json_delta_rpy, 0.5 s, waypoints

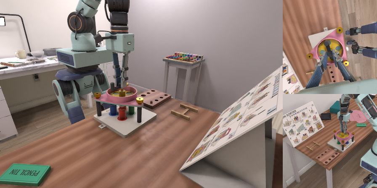R 450 -98 946, 0 -1 -100, -100 -2 0, 21. Base. Camera 895 -495 1153, -59 70 -40, 76 65 2

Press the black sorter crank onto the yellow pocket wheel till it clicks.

{"arm": {"position": {"x": 0.0, "y": 4.8, "z": -2.5}, "rotation": {"roll": 0.3, "pitch": -0.3, "yaw": -0.5}, "grip": 0.00}, "base": {"forward": 0.0, "left": 0.1, "turn_left": 0.0}}
